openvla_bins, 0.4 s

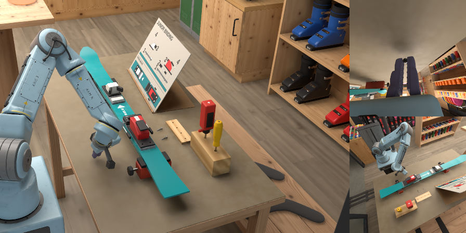R -289 139 1669, -35 55 76, -72 35 -60, 8. Base. Camera 1069, 5 -84 -55

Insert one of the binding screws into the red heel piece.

148 115 112 107 96 63 0 128 128 128
